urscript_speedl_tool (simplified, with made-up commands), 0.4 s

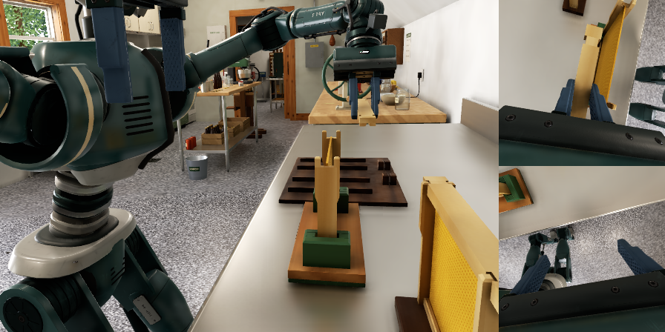R -95 18 408, -1 100 1, -22 0 -98, 110. L 206 101 764, -9 87 -48, -98 1 21, 24. Base. Camera 1224, -1 25 97, 100 4 0

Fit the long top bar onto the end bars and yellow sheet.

right: speedl(in_tool([0.000, 0.000, 0.000, 0.00, 0.00, 0.00]), a=5)
right: rq_move(0)
left: speedl(in_tool([0.175, 0.096, 0.109, 0.00, 0.02, 0.00]), a=5)
left: rq_move(222)
set_base([0.000, 0.000, 0.000])
